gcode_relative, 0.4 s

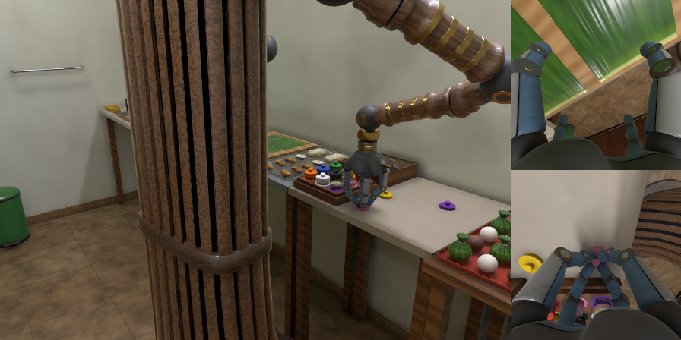R 454 -136 28, 0 0 -100, -58 82 0, 17, tips 0 -18 178, 18 0 179, 0 19 179, -18 0 179. L 616 736 164, 0 0 -100, 0 -100 0, 195, tips 0 110 179, 110 0 179, 0 -110 179, -110 0 179. Base. Camera -667 -752 581, 67 67 -34, 70 -71 -2

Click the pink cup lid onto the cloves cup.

T1 G91 G1 X0.2 Y0.0 Z-0.4 A0.0 B0.0 C0.0 S0.0
T1 M100 (thumb) 0.0 2.8 -1.4
T1 M100 (index) -4.4 0.0 -2.1
T1 M100 (middle) 0.0 -3.6 -2.4
T1 M100 (ring) 3.8 0.0 -2.4
